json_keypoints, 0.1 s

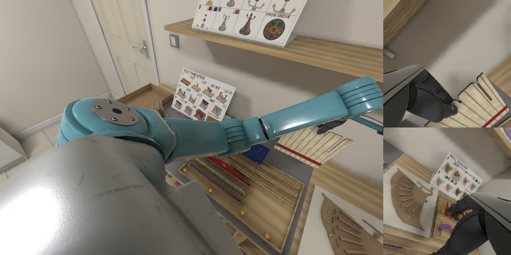R 395 -339 1074, 0 0 -100, 100 0 0, 96, tips 15 -12 123, 21 106 124, 4 106 125. L 630 158 1118, 9 4 -100, -93 -35 -10, 0, tips 14 -38 124, 17 -51 126, 4 -51 125. Base. Head 60 45. Camera 74 70 1486, 35 61 -71, 87 -50 0
{"right": {"points": [394.9, -339.4, 1193.8, 336.9, -339.5, 1073.8, 452.9, -339.4, 1073.8], "thumb": [15.0, -12.0, 123.1], "index": [21.2, 105.6, 124.3], "middle": [4.1, 106.3, 125.3]}, "left": {"points": [619.0, 153.1, 1236.9, 620.7, 154.1, 1116.5, 639.3, 161.1, 1118.5], "thumb": [13.9, -37.9, 124.4], "index": [16.9, -51.1, 125.5], "middle": [3.8, -51.4, 124.9]}, "base": [0.0, 0.0, 0.000], "head": [1.046, 0.792]}

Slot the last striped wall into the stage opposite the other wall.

{"right": {"points": [394.9, -339.5, 1193.9, 336.9, -339.5, 1073.9, 452.9, -339.4, 1073.9]}, "left": {"points": [619.1, 153.1, 1236.7, 620.7, 154.1, 1116.3, 639.4, 161.1, 1118.2], "thumb": [17.2, -57.4, 116.8], "index": [19.2, -36.4, 120.0], "middle": [4.6, -46.9, 122.0]}, "base": [1.3, 0.9, 0.016]}
